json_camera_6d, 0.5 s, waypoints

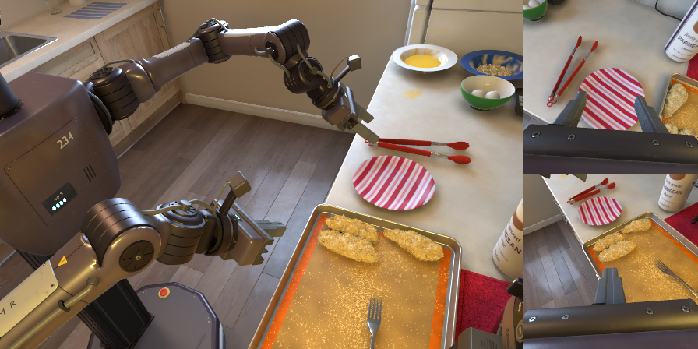R 27 96 628, 68 9 73, 60 50 -63, 0. L 252 -110 837, 79 47 38, -6 68 -73, 70. Camera 691, -10 -73 -67
{"right": {"position": [0.027, 0.096, 0.628], "rotation": [0.414, -0.864, -0.285, 0.602, 0.495, -0.626], "gripper": 0.000}, "left": {"position": [0.252, -0.110, 0.837], "rotation": [0.606, -0.555, -0.570, -0.059, 0.684, -0.728], "gripper": 0.070}}

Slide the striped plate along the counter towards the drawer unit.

{"right": {"position": [0.029, 0.096, 0.629], "rotation": [0.413, -0.862, -0.294, 0.591, 0.500, -0.633], "gripper": 0.000}, "left": {"position": [0.273, -0.105, 0.822], "rotation": [0.607, -0.595, -0.526, 0.027, 0.677, -0.735], "gripper": 0.070}}
